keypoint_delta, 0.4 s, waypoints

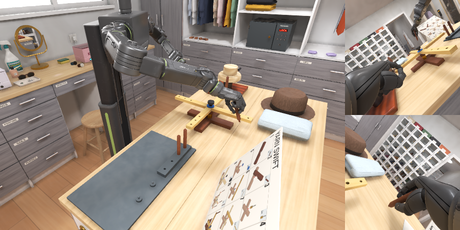R 261 440 722, 33 93 -15, 91 -36 -23, 10, tips 13 27 104, 20 50 105, 6 49 105, -8 35 52, -18 33 47. L 105 518 1233, 22 89 -40, -65 44 62, 0, tips 28 -66 79, 24 -92 102, 4 -33 54, -8 -32 49, -18 -32 46. Base. Camera 629, -1 54 84, 100 1 0

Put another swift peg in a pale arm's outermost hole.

R592501552463507523449522532t500503499i500499500m500498499r500500500l500500500 L500500500t500500500i500500500m500500500r500500500l500500500 B500500500
